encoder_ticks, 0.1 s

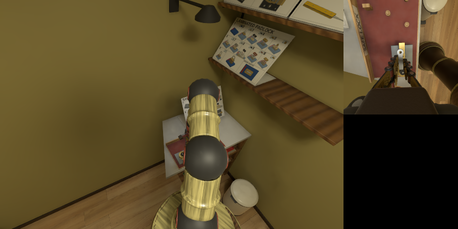R joints 56 27 44 86 0 22 58, 328 -440 110, 0 -1 -100, -92 40 0, 13. Torso joints 410. Base. Camera 28 123 1084, 45 -54 -71, -77 -64 0
2685,2359,2543,3031,2046,2302,2705,13,410,0,0,2048

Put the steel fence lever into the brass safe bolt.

2680,2353,2549,3042,2053,2295,2704,0,410,0,0,2048
